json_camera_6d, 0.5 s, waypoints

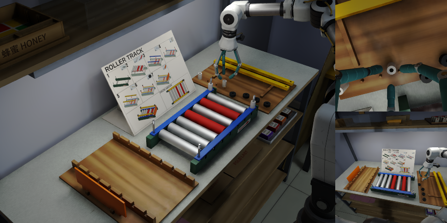R 265 -167 1736, 0 79 61, 8 61 -79, 37, tips 0 -25 200, 22 12 199, -22 12 200. Base. Camera 1815, -1 -79 -61
{"arm": {"position": [0.265, -0.167, 1.736], "rotation": [0.997, -0.054, 0.063, 0.083, 0.608, -0.789], "gripper": 0.037, "thumb": [0.000, -0.025, 0.200], "index": [0.022, 0.012, 0.199], "middle": [-0.022, 0.012, 0.200]}, "base": [0.000, 0.000, 0.000]}

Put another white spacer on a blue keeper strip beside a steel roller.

{"arm": {"position": [0.267, -0.141, 1.756], "rotation": [0.997, -0.056, 0.061, 0.083, 0.606, -0.791], "gripper": 0.037, "thumb": [0.000, -0.025, 0.199], "index": [0.021, 0.012, 0.199], "middle": [-0.022, 0.013, 0.200]}, "base": [0.000, 0.000, 0.000]}
